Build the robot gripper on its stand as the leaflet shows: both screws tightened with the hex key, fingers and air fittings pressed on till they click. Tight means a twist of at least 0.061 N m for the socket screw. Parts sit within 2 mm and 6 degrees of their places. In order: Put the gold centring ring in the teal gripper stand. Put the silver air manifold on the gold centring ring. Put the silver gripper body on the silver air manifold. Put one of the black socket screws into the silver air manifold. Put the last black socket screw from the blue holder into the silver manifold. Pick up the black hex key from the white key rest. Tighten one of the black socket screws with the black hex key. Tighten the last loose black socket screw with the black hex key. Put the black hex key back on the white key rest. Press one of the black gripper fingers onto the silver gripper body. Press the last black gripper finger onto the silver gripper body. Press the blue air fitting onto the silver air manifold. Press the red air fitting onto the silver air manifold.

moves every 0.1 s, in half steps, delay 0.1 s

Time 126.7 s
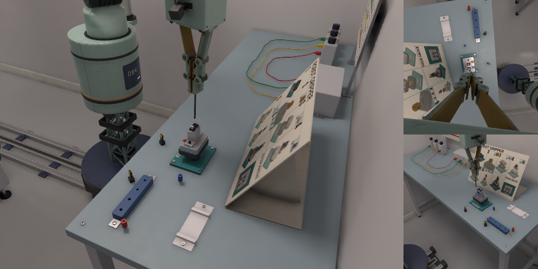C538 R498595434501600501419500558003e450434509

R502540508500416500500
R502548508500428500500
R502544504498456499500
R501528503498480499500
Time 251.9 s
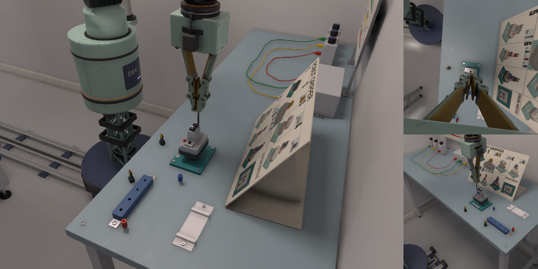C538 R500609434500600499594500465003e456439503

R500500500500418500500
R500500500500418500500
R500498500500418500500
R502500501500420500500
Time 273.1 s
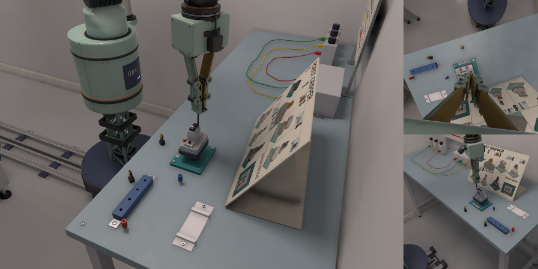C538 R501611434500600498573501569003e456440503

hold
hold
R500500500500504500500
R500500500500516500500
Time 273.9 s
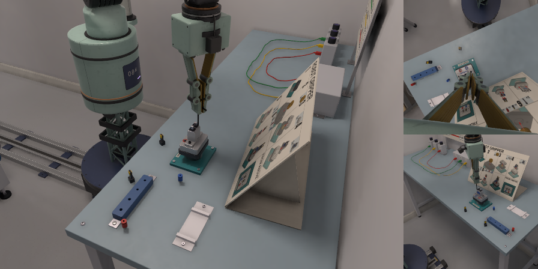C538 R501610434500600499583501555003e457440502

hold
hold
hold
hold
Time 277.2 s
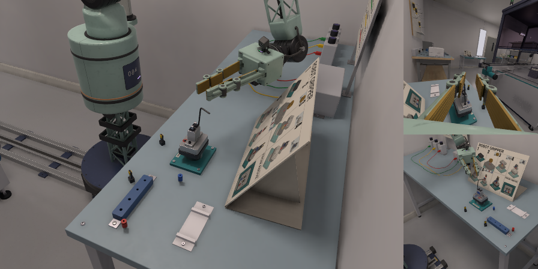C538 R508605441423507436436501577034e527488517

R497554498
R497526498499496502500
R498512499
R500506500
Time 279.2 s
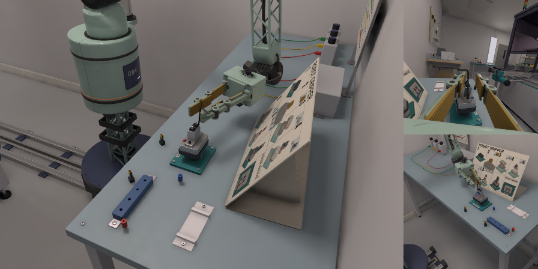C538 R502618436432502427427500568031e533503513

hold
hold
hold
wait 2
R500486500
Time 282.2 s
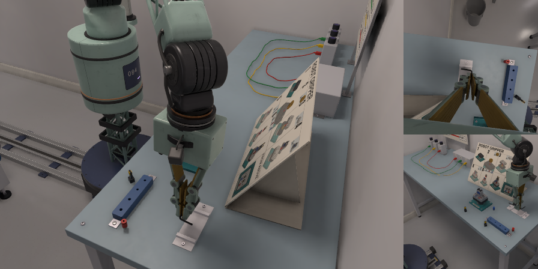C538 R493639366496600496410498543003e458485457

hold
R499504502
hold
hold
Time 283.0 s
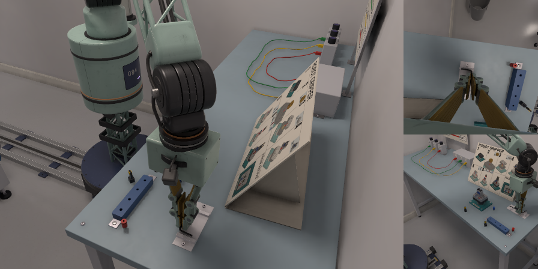C538 R493644364499600499409500542003e457490453

R503514499504500498500
R501514498504500498500
R500512500
R500506500
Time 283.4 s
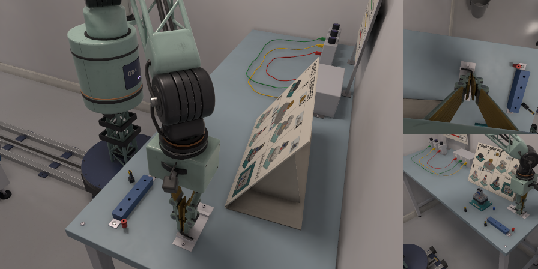C538 R493647364500600501409500541003e457493451

hold
R500502500
hold
hold
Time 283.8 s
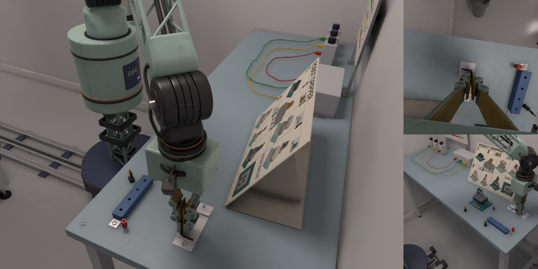C538 R493648364501600501409500541003e457493451

hold
R500500500500500500514
R500500500500500500510
hold
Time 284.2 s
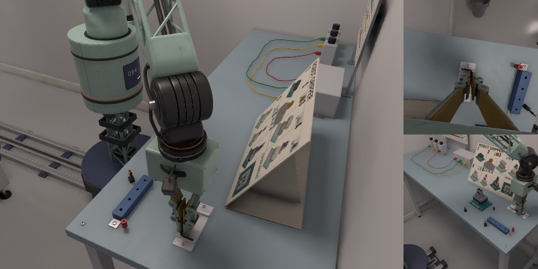C538 R493648364501600501409500541009e457493451

hold
R500494500
R499480502500502500500
R497472505499512502500
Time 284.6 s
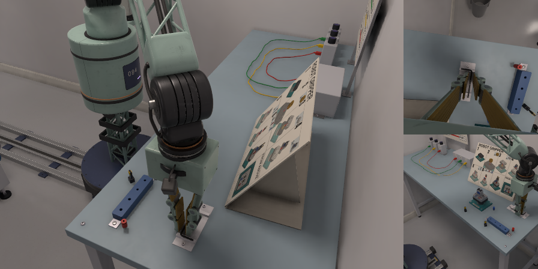C538 R493647364501600501409500541016e457493451

R492472509495528504500
R487480513494544506511
R482482517491558506500
R480484518492564509500
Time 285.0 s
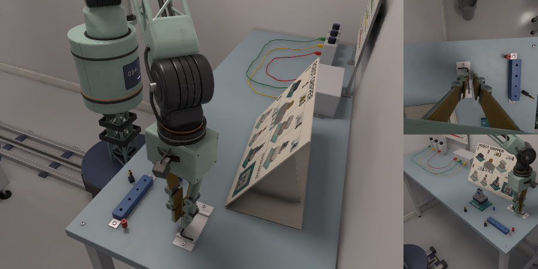C538 R491642366498600498421500562016e456487454

R479488522493566512500
R480490521494566513500
R480488521496568514500
R479490522496570514500
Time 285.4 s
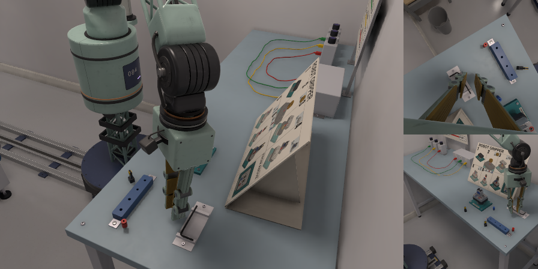C538 R487639370490599495460500592027e458482458

R478492524499574516500
R477490526501578517500
R475492525503584518500
R473492528507588519500
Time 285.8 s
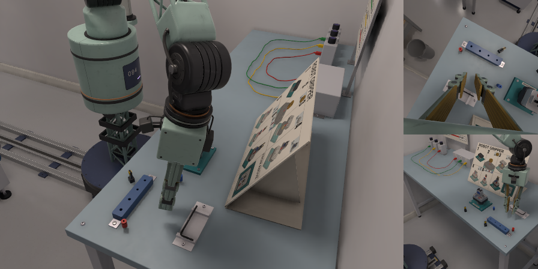C538 R482637375479598503515501599027e460482459

R471492529510590518500
R470492529514590516500
R474492531515592514500
R475492529517592510500
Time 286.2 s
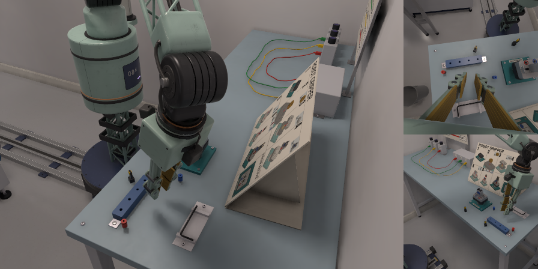C538 R477635382477595523572501569027e458489454

R474494531519592507500
R472492530521592504500
R472492530522594499500
R473492528521592496500
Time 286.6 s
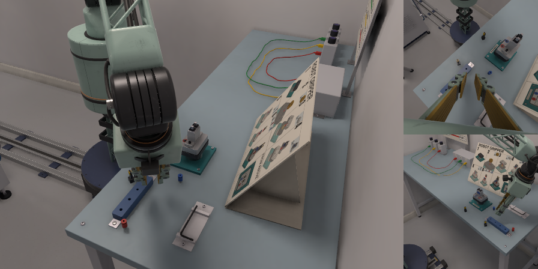C538 R471633388495590544600501509027e448494447

R474492526521592492500
R474492526519594488500
R474492526516594486500
R474492526514594485500
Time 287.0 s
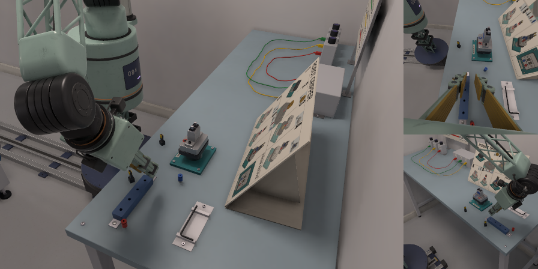C538 R466632394530584546583501445027e429488445

R475494525512592484500
R475494522509588482500
R477494519505582484500
R478496517501572487500
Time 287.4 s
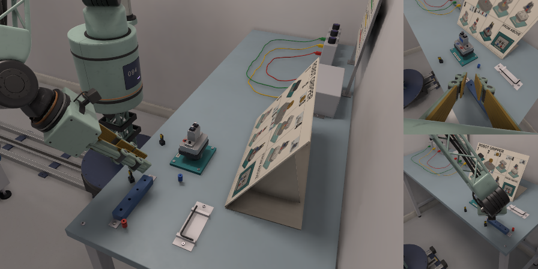C538 R462631400562576522533500406027e409475452

R481496516500562488500
R482498515499556490500
R484500511501550491500
R485500512500548493500
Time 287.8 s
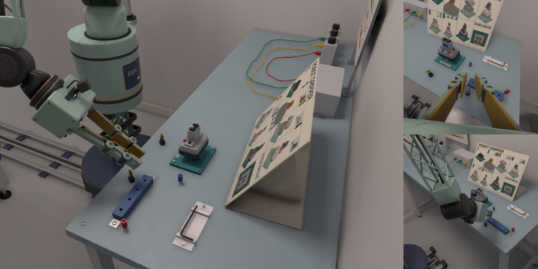C538 R458631403571570491488500401027e400465459

R486500510498546492500
R487500513497544493500
R486504510497542493500
R489504510497542493500
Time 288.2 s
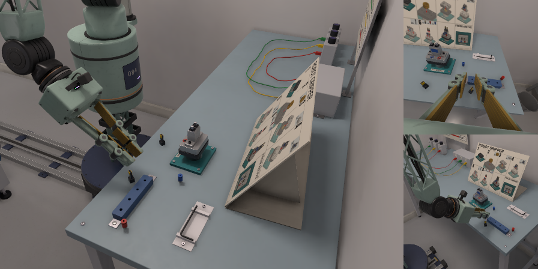C538 R455631405568565466456500410027e398461463

R489504510497542493500
R489506510494544494500
R488510509493546496500
R489512507493546496500
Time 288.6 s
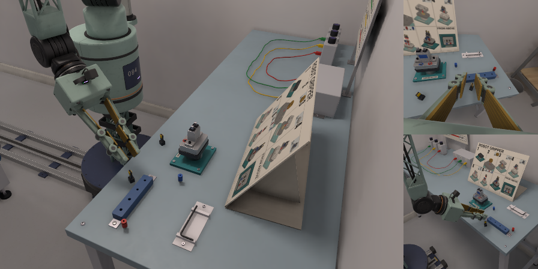C538 R453632408557561445430501428027e403462462

R492514505495536497500
R497514501496524500500
R498510499496514500500
R503506499
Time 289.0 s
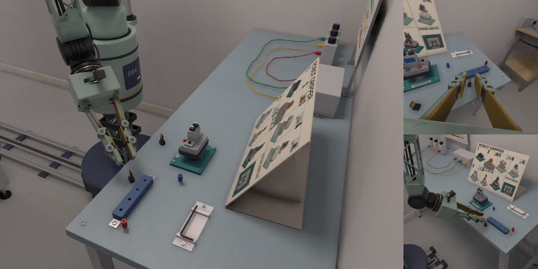C538 R451634409545558432416500445027e413467458

R501502498
hold
hold
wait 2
R502506497
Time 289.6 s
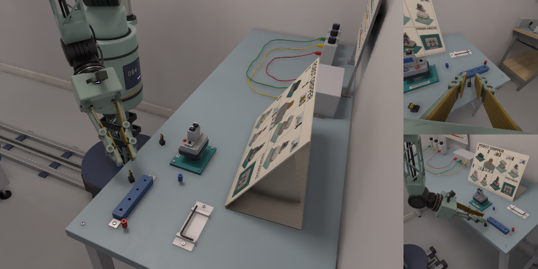C538 R451635409544557431415500447027e415469457

R505514491500498500500
R509526485
R510534483500498500500
R511530486
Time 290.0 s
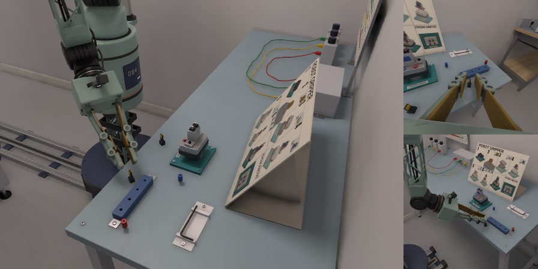C538 R452638407544557431416500446027e416472455

R506522490
R503512495
R502508497
hold
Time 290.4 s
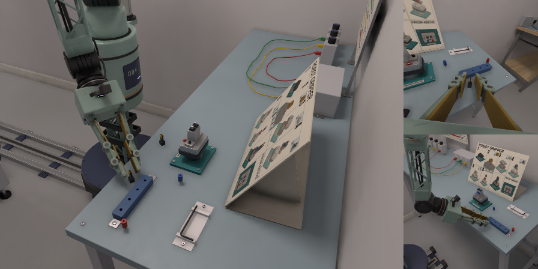C538 R453643405545557431416500446027e417477451

hold
R500500500500500500473
hold
hold
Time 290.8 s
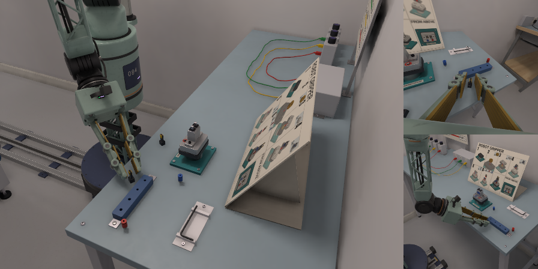C538 R454643404545557431416500446027e417477451

hold
hold
hold
hold
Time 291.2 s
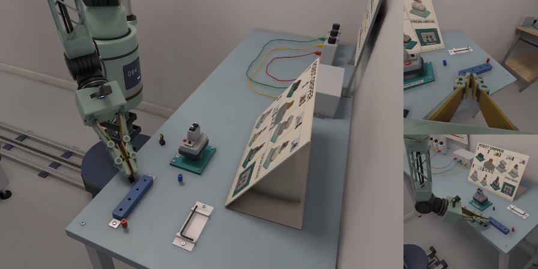C538 R454643404545557431416500446006e417477451

hold
R500488500
R502474501500498500500
R514460508502494501500
R531450514502488501500
R551440527500480500500
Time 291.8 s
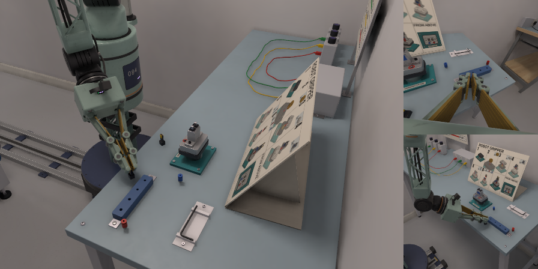C538 R455638405546557432417500444006e417472454

R566432534501472498500
R577430538501468498500
R581432543501464498500
R583436544501464498500
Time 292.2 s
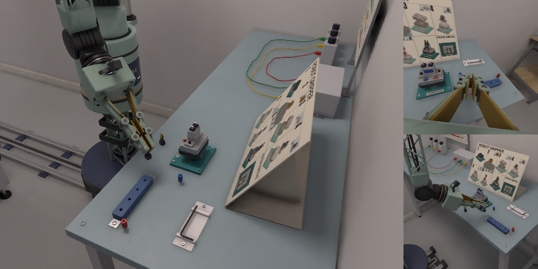C538 R468625411556558440427499431006e420458467

R583438544502464497500
R583444544502464497500
R577454543499466497500
R557474533499474497500
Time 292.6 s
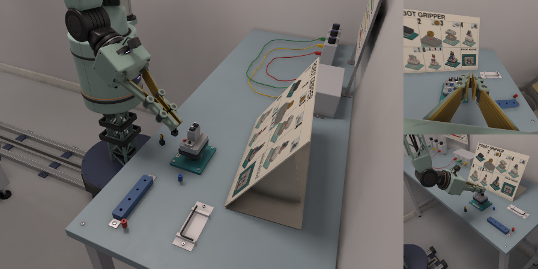C538 R485612420568558455445499416006e424447479

R534492521500484496500
R516502512
R509504505
R503502502500498500500
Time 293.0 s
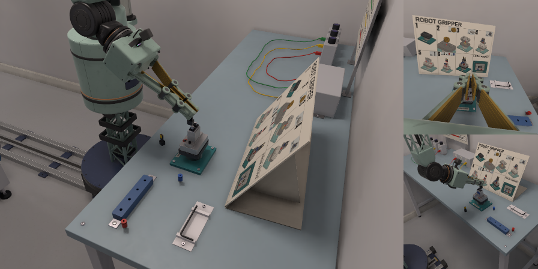C538 R494609425573558464456500410006e426445482

R500500500500498500500
hold
hold
hold
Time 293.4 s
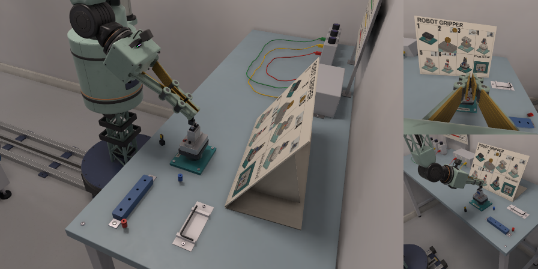C538 R494609426574557465457500410006e426446481

hold
R502504501
R502508504
R502510504
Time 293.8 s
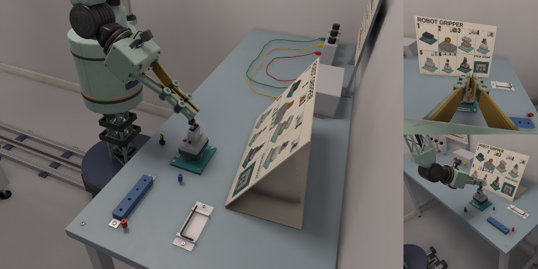C538 R495610426574557465457500410006e426446481

R501510503
R502510501
R502510501
R500510500
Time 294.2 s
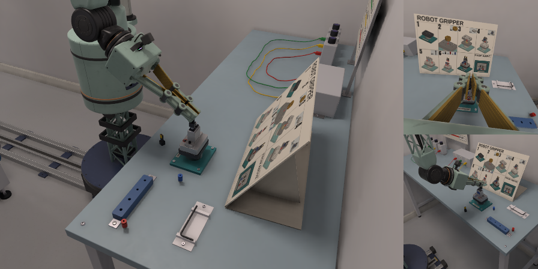C538 R495612426574557465457500410006e427448479

R499512502
R500512500
R500508500
R500502500
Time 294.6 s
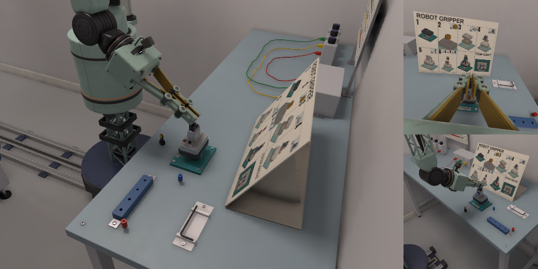C538 R495614426574557464457500410006e427449477

R500498500
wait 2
R500498500500500500514
R500498500500500500512
hold
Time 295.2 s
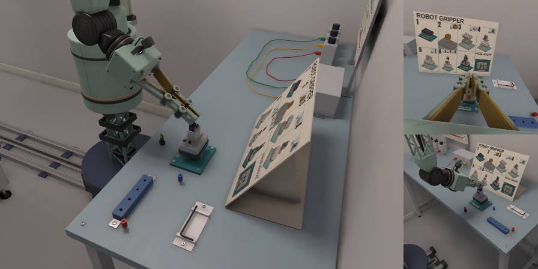C538 R495614426574557465457500410006e427450477

hold
hold
hold
R493496503
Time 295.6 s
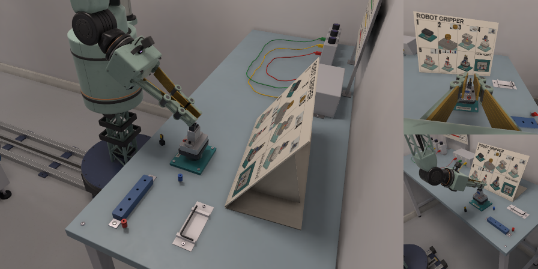C538 R495614426574557465457500410020e427449477

R483486508
R473478514500496500500
R466474517500490500500
R470478514500478500500
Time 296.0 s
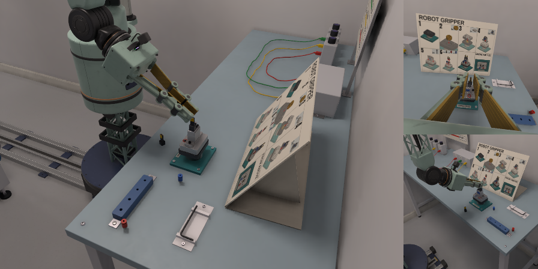C538 R492611428574557465458500409018e424447479

R482486515500464500500
R490494513502454501516
R494498510503450499500
R495498511503446499500
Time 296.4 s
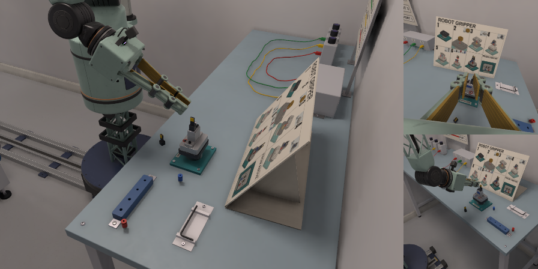C538 R488608431580557481478499402020e416446479

R495502511503444499500
R494502513501440498500
R494502513501436498500
R496504514501430498500
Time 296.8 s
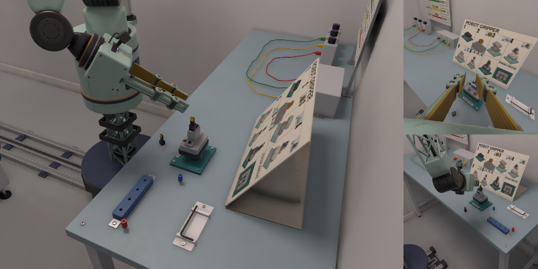C538 R487607434581557514517499402034e414452472

R497506517503420499500
R496508518502412501500
R496508518502408501500
R495508520503406499500
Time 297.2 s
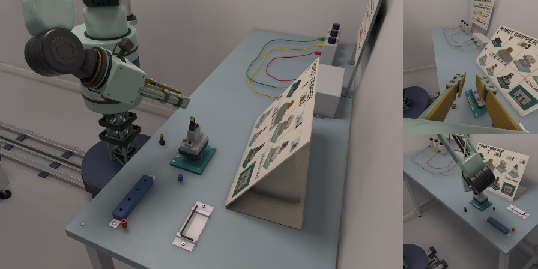C538 R485608437561558554566500425034e422464462

R496510518503404499500
R496512518503404499500
R497512520502402501500
R496512518502402504500
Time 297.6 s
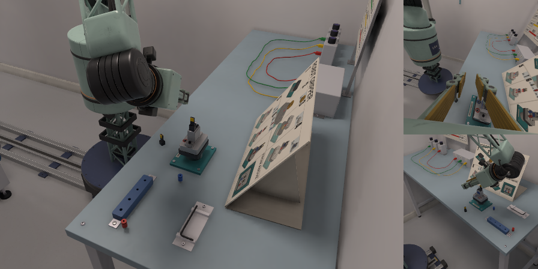C538 R484609441515558580598499483034e445479455

R497512517502402504500
R498514515501402503500
R496516514501402503500
R498518515498402503500
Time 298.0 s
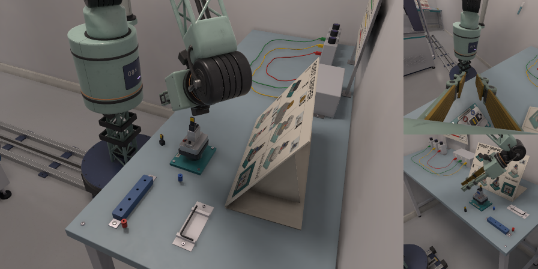C538 R483612444461558572588499548034e471486462

R497520512498400503500
R499520513496400502500
R501522510497400501500
R500526512497400501500
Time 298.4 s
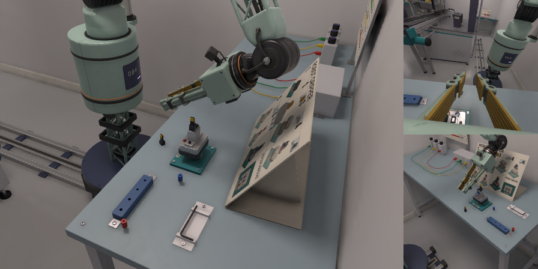C538 R481616447424557532538499593034e492481481

R501534510497400498500
R501544510498406496500
R499554509498416496500
R500560507499432497500
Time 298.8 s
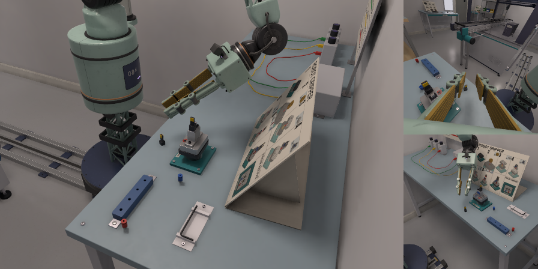C538 R481623449421556476471499596034e504471503

R500550507502456497500
R501536503503480495500
R499520502502494497500
R500510500
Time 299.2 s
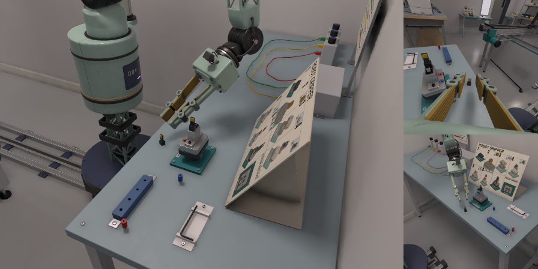C538 R480633449434556451440500580034e510472510

R500504500501500498500
hold
hold
hold
